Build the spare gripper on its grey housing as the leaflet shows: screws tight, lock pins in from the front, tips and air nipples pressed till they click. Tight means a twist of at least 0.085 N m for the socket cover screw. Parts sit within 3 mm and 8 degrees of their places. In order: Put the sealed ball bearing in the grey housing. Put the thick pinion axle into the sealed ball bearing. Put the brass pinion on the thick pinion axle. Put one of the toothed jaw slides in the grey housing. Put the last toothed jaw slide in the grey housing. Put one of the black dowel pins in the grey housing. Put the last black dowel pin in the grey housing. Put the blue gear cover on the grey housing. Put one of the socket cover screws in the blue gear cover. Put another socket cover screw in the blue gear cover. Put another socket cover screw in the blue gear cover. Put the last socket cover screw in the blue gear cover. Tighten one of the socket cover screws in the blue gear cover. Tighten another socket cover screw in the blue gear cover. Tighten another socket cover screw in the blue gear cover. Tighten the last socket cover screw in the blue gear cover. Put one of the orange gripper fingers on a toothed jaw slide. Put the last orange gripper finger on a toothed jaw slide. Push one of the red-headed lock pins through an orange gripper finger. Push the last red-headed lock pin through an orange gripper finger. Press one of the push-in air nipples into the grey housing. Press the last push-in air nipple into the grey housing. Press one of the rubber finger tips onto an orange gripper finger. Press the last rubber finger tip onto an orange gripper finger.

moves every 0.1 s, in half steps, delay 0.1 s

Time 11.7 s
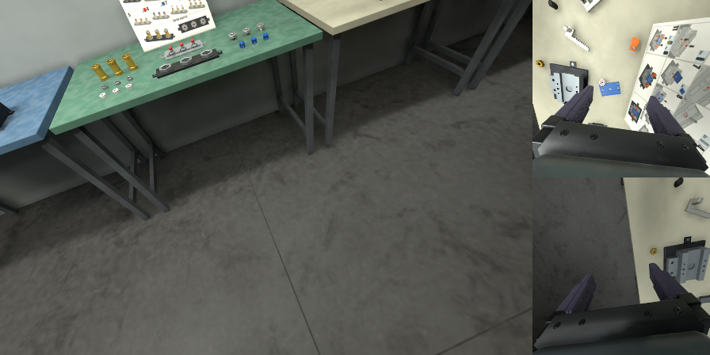C553 R682562568500600500466500594094e592516563 L646557670500600500466500594094e556514677

hold
B499497504
B495489514
B490478527
B485468540
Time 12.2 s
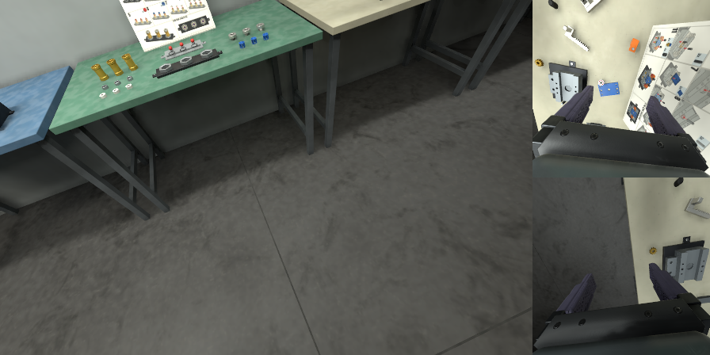C553 R684562569500600500464500593094e593516562 L644557670500600500463500593094e555514675

B482459552
B479451561
B477446568
B476443572
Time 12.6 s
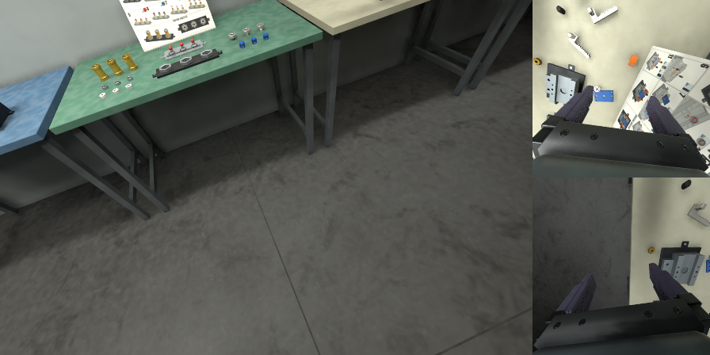C553 R689562572500600500449500586094e600516551 L633557665500600500449500586094e545514657

B476441573
B476442572
B477445569
B479450562
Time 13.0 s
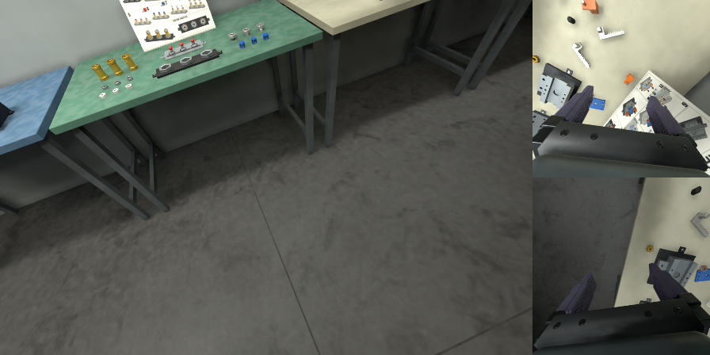C553 R695562577500600500431500572094e613516538 L620557656500600500431500572094e536514629

B482457553
B486467542
B490477531
B494487517
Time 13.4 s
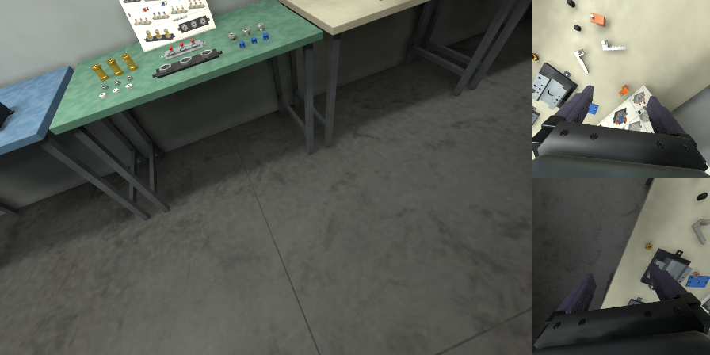C553 R699562582500600500421500561094e625516530 L613557648500600500421500561094e534514607

hold
B500500500
B500500501
B499498503
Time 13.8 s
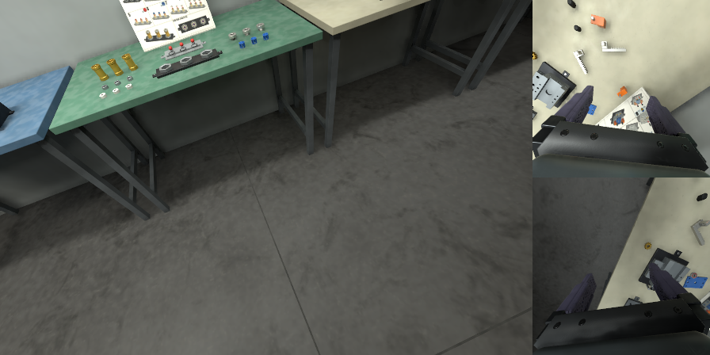C553 R699562583500600500420500559094e627516529 L612557648500600500420500559094e534514603

B498496505
B497495506
B497495506
B497495507
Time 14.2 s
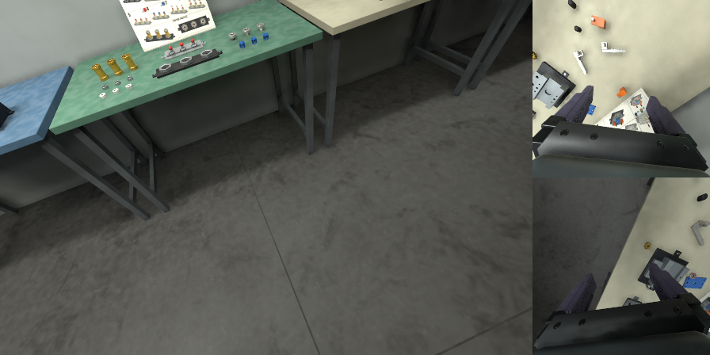C553 R699562584500600500419500558094e628516528 L611557647500600500419500558094e534514602

B497494508
B497493509
B497492509
B496492510
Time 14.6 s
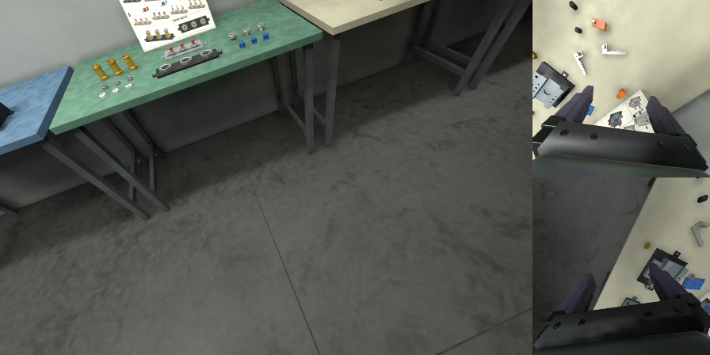C553 R700562584500600500417500556094e630516527 L610557645500600500417500556094e534514598

B496492511
B496492511
B496491511
B495490512
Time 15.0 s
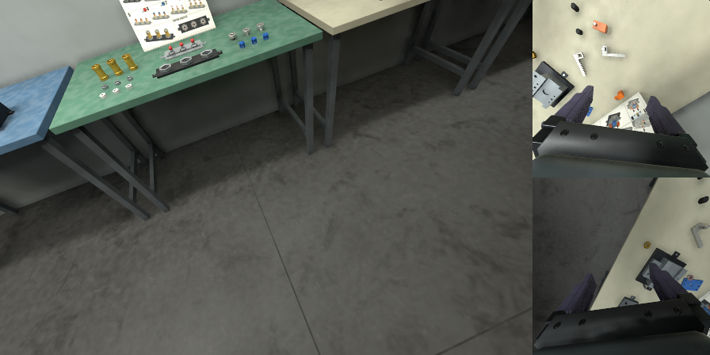C553 R700562586500600500416500554094e632516526 L608557644500600500415500553094e534514594

B495490512
B496491512
B496491512
B495490513
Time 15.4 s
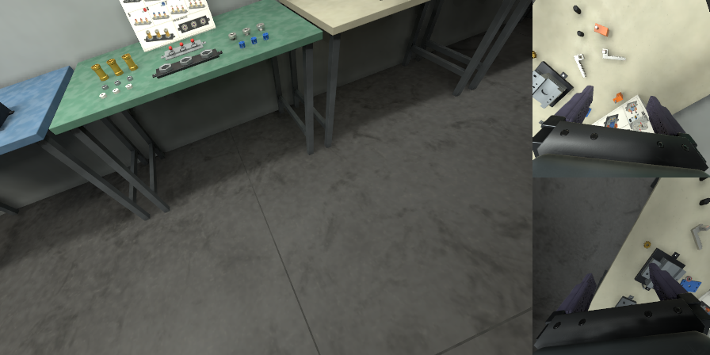C553 R701562587500600500414500550094e635516525 L607557641500600500414500550094e534514589

B495490512
B496491512
B496491512
B496491511
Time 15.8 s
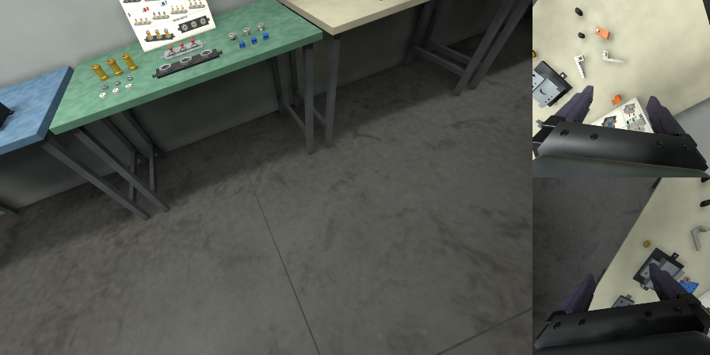C553 R701562588500600500412500547094e638516524 L606557639500600500412500547094e535514584

B496492510
B496492510
B496493510
B497493509
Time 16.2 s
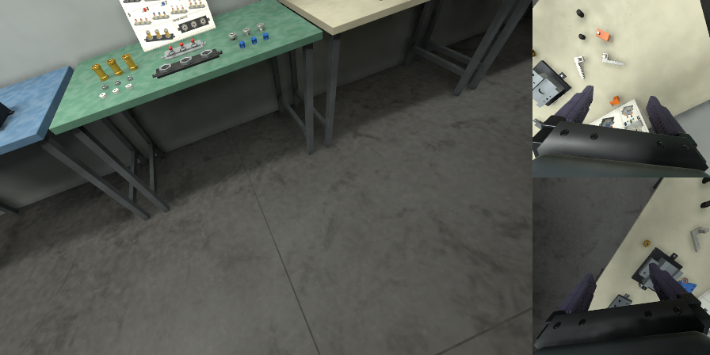C553 R702562589500600500410500544094e641516523 L604557637500600500410500544094e536514580

B497494508
B497495507
B498496506
B498496505
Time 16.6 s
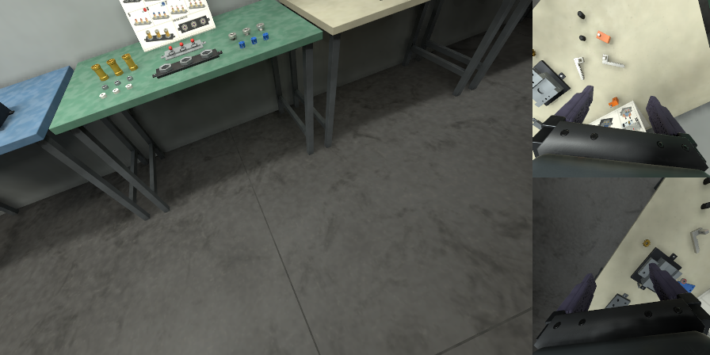C553 R702562590500600500409500542094e642516522 L604557636500600500409500542094e536514577

B498496504
B499497503
hold
hold
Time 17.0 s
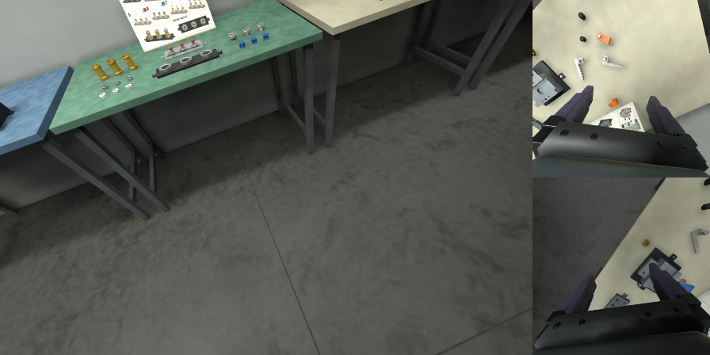C553 R702562590500600500409500541094e644516522 L603557635500600500409500541094e537514575

hold
hold
hold
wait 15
L488508496498498500500
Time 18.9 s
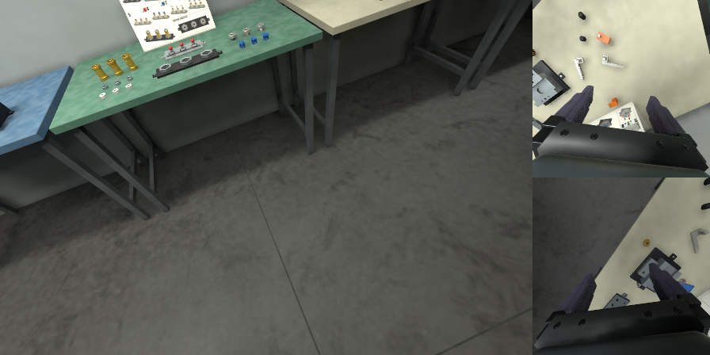C553 R702562591500600500409500541094e644516522 L603557635500600500409500541094e537514575

L474516492496494502500
L456526488494490504500
L442534484494486504500
L426538476492484504500
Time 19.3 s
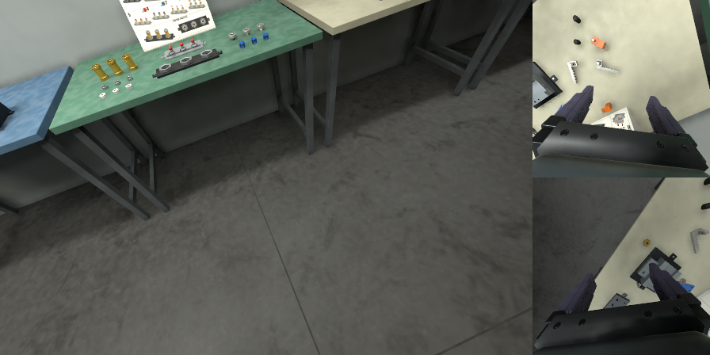C553 R702562591500600500409500541094e644516522 L596561633498600496407500536094e534515573

L416542471490482506500
L412542469492482506500
L412538469492482508500
L408534467492482510500
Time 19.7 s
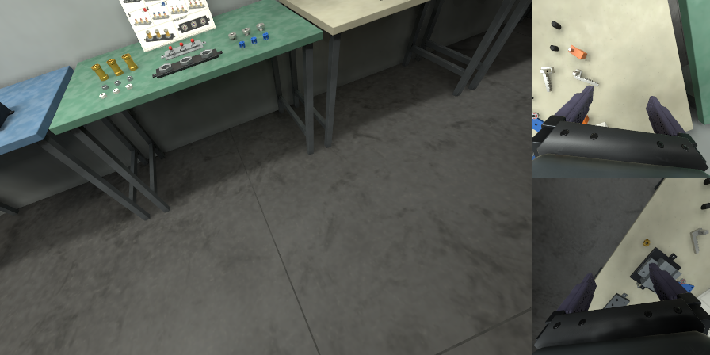C553 R702562591500600500409500541094e644516522 L578570627495599490403498523094e524518563

L408530467494482510500
L408528463494484510500
L408524463494484510500
L408520463494484510500
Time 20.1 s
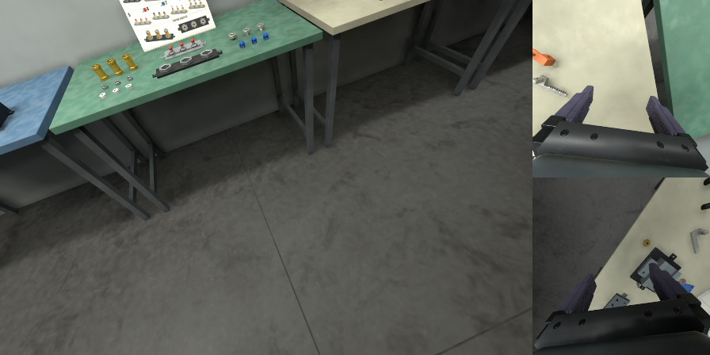C553 R702562591500600500409500541094e644516522 L558577619490598484401492510094e514518554

L404518461494484512500
L404514461496486512500
L406508461498486512500
L406504461498486512500
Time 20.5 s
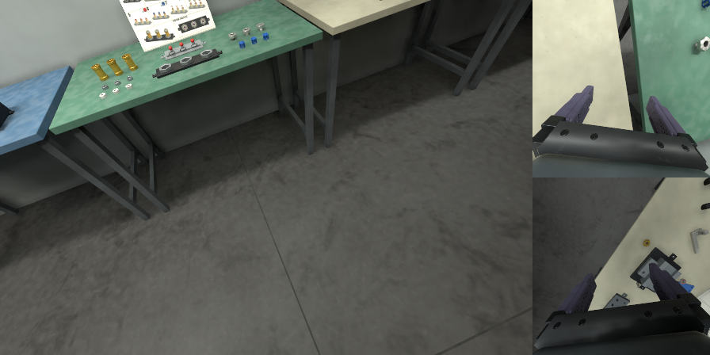C553 R702562591500600500409500541094e644516522 L537580611484596479401484499094e505516544

L406500461496486514500
L412498463496488514500
L422494468498490512500
L436492472500492510500
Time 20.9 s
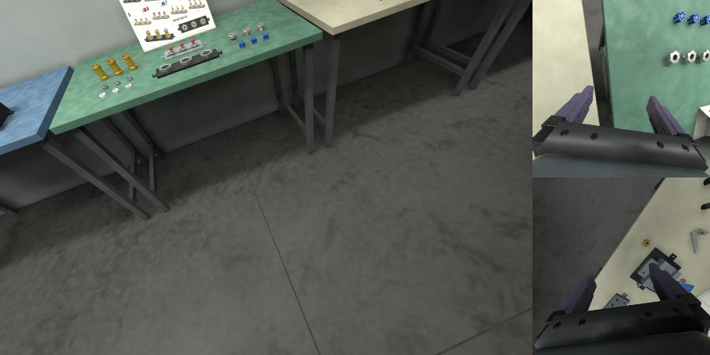C553 R702562591500600500409500541094e644516522 L517580602478594475404474490094e495512536

L448494478500494508500
L464496486500496506500
L476496490498498504500
hold
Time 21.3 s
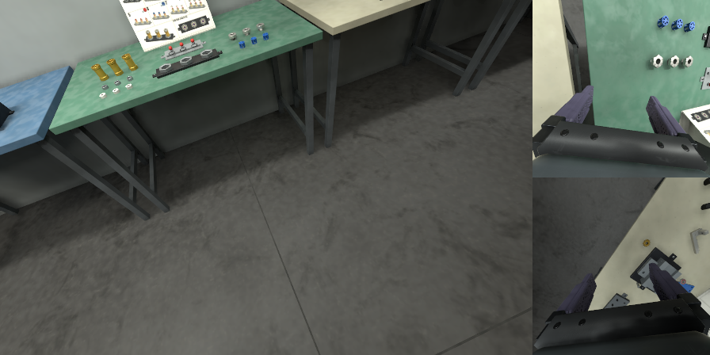C553 R702562591500600500409500541094e644516522 L507579598474593474406469486094e490508530

L498500498500500502500
L500500500
hold
hold
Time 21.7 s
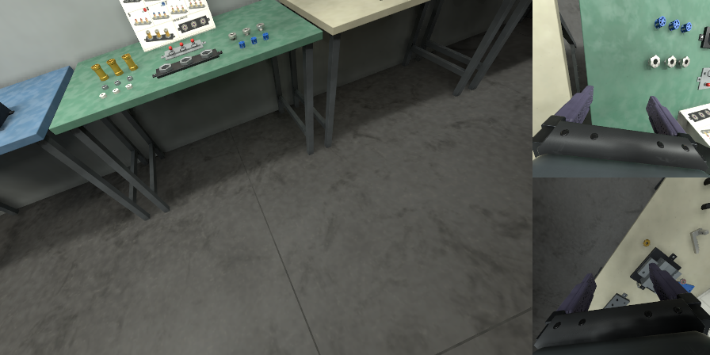C553 R702562591500600500409500541094e644516522 L506578598473592473406468486094e489508530

R500498502 L500500500
R502494508502498498500
R504486518504496494500
R506478528504494492500
R506472536506492490500
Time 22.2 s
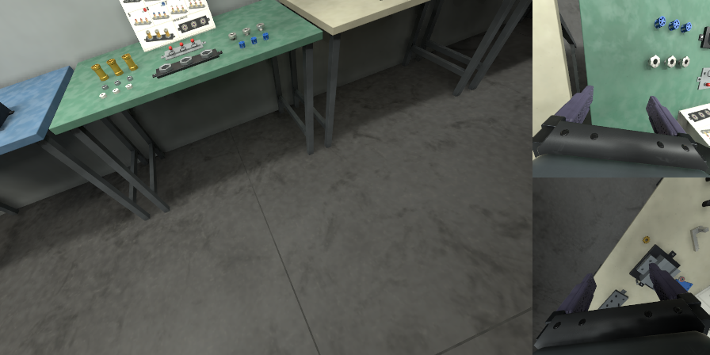C553 R703560593503600502408502539094e644516522 L506578597473592473406468486094e489508530

R506464544508490488500
R506458552510488486500
R506450560512486484500
R502442566514484482500
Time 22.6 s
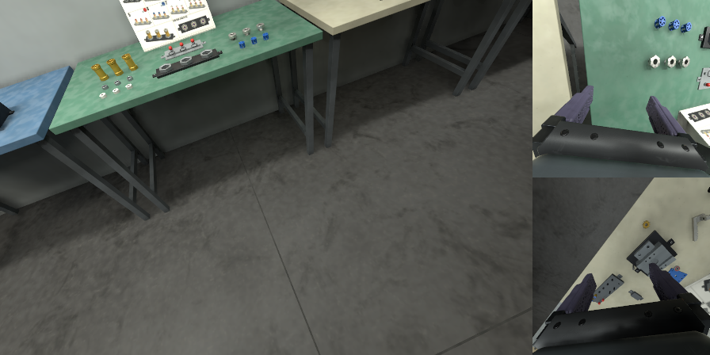C553 R704552604512599509406509532094e647515525 L506578597473592473406468486094e489508530

R496436570514482480500
R492430574514480478500e536488512
R488424578516478476500
R478420578518476474500
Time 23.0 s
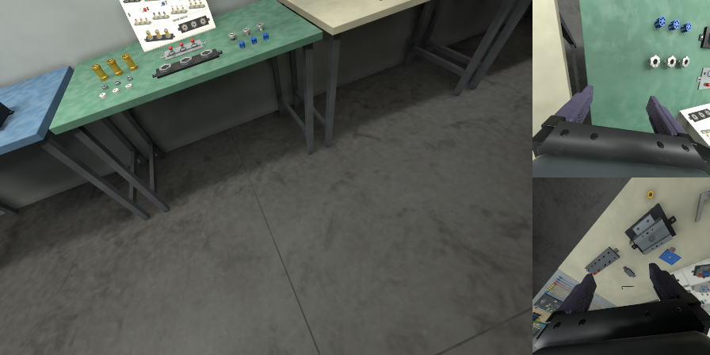C553 R703537619525594522404521520094e653513528 L506578598473592473406468486094e489508530

R468418578518476472500
R462416576518474472500
R454416572518470470500
R446416568520468468500
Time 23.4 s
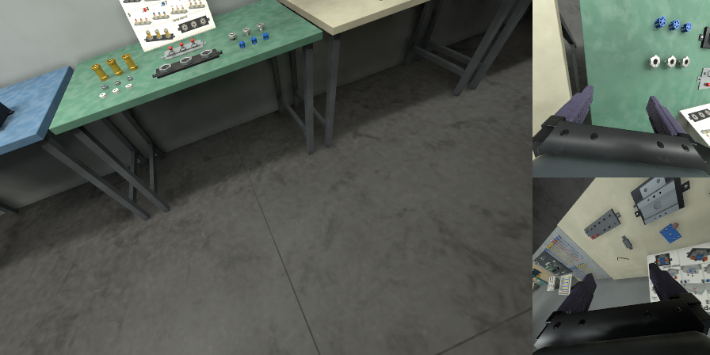C553 R695519636538583540408540505094e661509531 L506578598473592473406468486094e489508530

R446418562518462462500e546474512
R448420560516454452500e552468508
R452426556516446440500e564460496
R454440550512440432500e576452484
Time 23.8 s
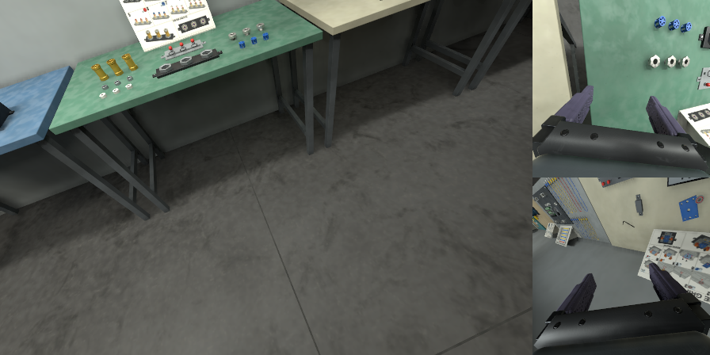C553 R683501650546562564428568486094e672503534 L506578598473592473406468486094e489508530

R456474542508436430500e580448474
R464530534502436444500e574446466
R484598516490444466500e566448462
R506646490478454490500e556450462
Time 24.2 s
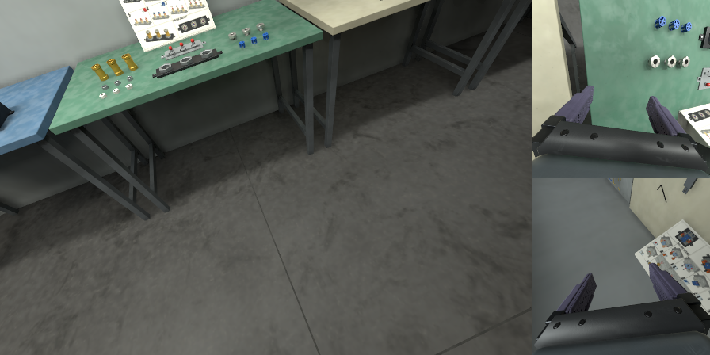C553 R675501658534540585477591467094e689491530 L506578598473592473406468486094e489508530

R526668464468462510500e546454466
R534662446462470526500e538454476
R526636440458476538500e532456494
R490598446456480548500e524456520
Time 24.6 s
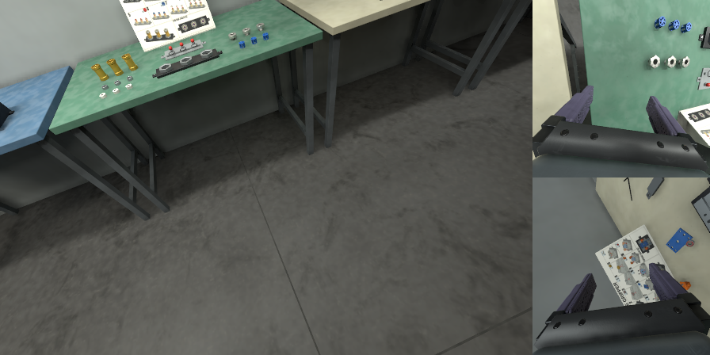C553 R680535651507561579481579441094e699481523 L506578597473592473406468486094e489508530

R434570442450482552500e516456546
R395560417442484542500e510454554
R393560389438488524500e506458552
R419556371438492508500e504456550
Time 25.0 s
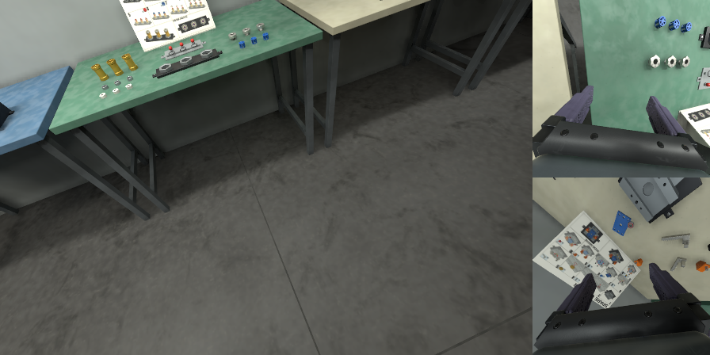C553 R665550635476583550471543415094e703471530 L506578598473592473406468486094e489508530

R459536378444492498500e506448548
R497500414456492492500e506440546
R524468458472490490500e506436542
R538446494486486490500e506430536
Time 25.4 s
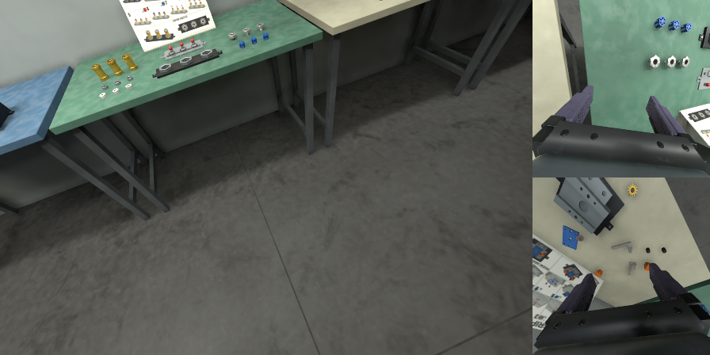C553 R658555613476596517477511403094e705461539 L506578597473592473406468486094e489508530

R544434510492486490500e504428532
R544430514494488490500e504428522
R546432512494488490500e502432516
R546434508494490490500e500434514
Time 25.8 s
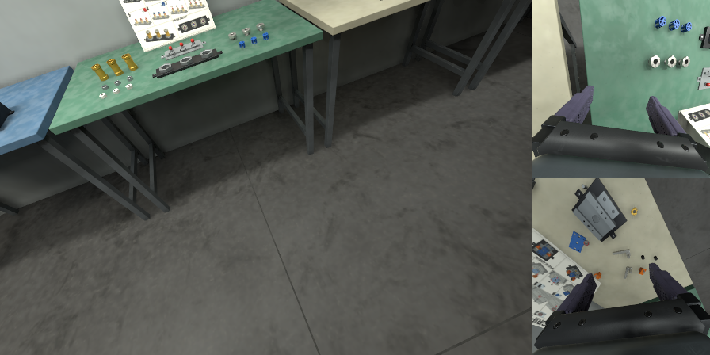C553 R668541615482598509487507401094e706445545 L506579598473592473406468486094e489508530

R546432506496492490500e500432508 Le504498500
R546434502496494490500e500434502
R544436500496496492500e496438502
R540442496494498492500e496446500
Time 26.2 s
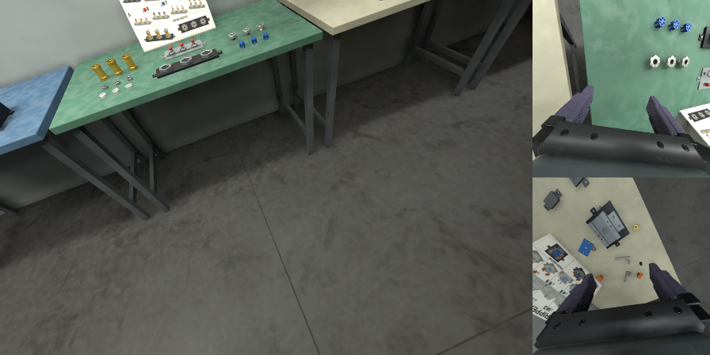C553 R678526616489599506493505400094e706430547 L506579598473592473406468486094e489508530

R538440498496500492500e494444498
R536444496496500492500e494450496
R534448492496500494500e496454490
R530452492496500494500e496460490
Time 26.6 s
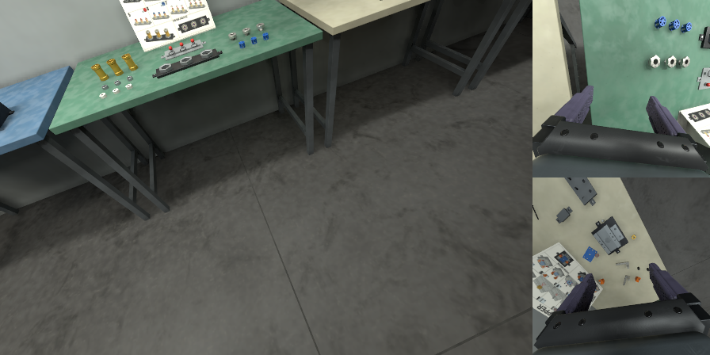C553 R686513615494600503494502400094e705419546 L506578598473592473406468486094e489508530

R528456492e494462492
R524460494498502496500e494466492
R520464494498502496500e496474492
R516470494498502496500e496478494
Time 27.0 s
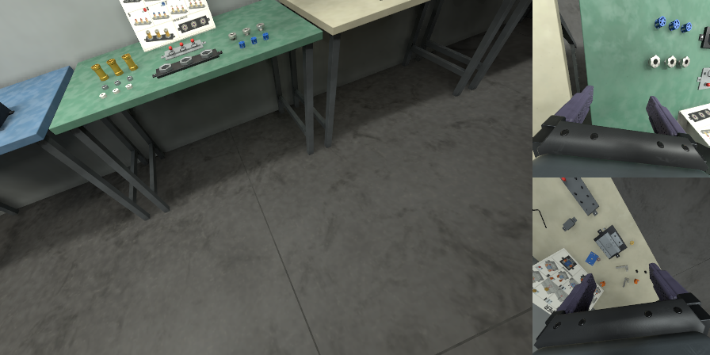C553 R692504613498600501493501400094e704410544 L506579597473592473406468486094e489508530

R514476494e496480494
R512480494498502498500e496484496
R508486496e498488496
R504490498
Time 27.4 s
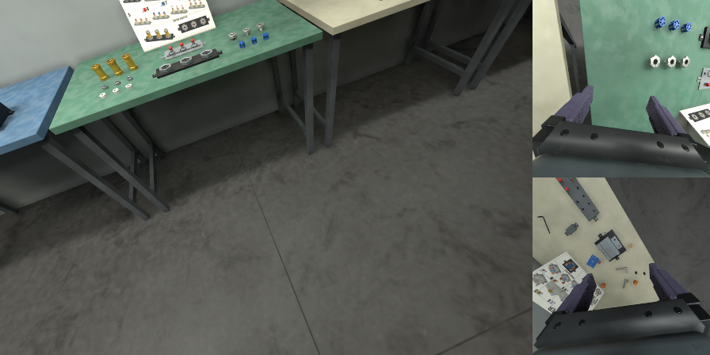C553 R695499612500600500492500400094e704406542 L506578597473592473406468486094e489508530

R502496500
hold
hold
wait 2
B499499502
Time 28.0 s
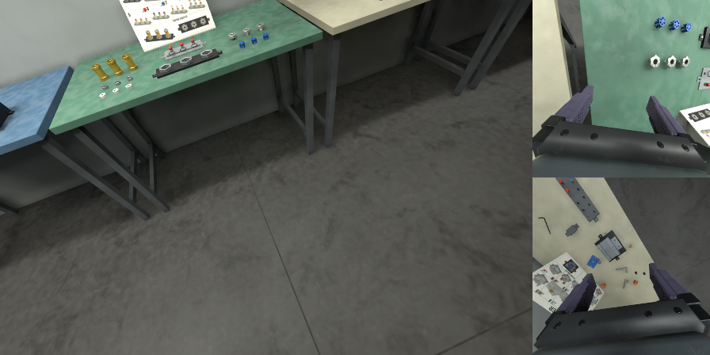C553 R695498612500600500492500400094e703405542 L506578598473592473406468486094e489507530

hold
hold
hold
hold
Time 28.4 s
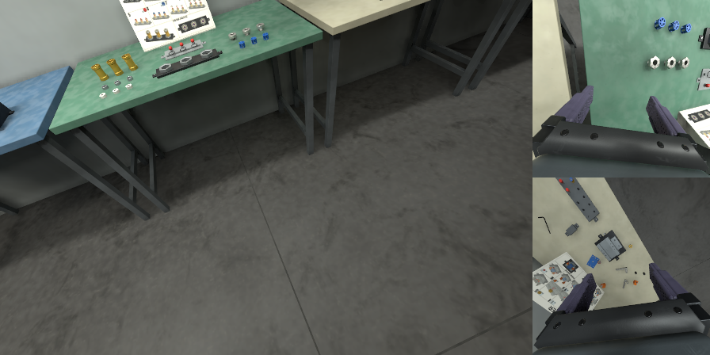C553 R695498612500600500492500400094e704405542 L506578597473592473406468485094e489507529

hold
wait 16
R500504500 L500504500
R500512500e500512500 L500512500e500512500
R500522500e500524500 L500522500e500524500
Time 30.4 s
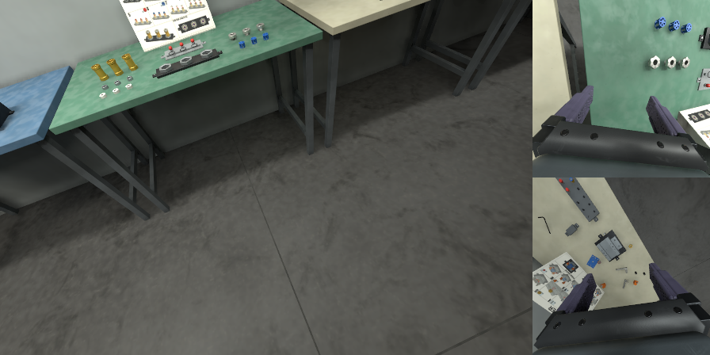C553 R695499612500600500492500400094e704405542 L506579597473592473406468485094e489508530

R500530500e500532500 L500530500e500532500
R500536500e500536500 L500536500e500536500
R500542500e500540500 L500542500e500540500
R500550500e500544502 L500550498e502542500
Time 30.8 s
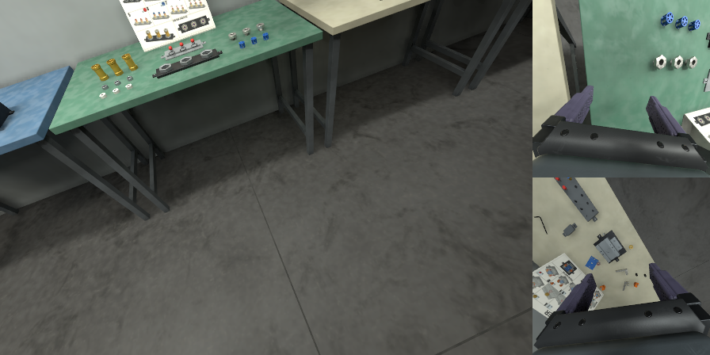C553 R695506612500600500492500400094e704412542 L506587597473592473406468485094e489514530

R500548500e500544502 L500548500e502542500
R500544500e500542500 L500542500e500542500
R500542500e500544500 L500542500e500542500
R500544500e500544500 L500544500e500542500
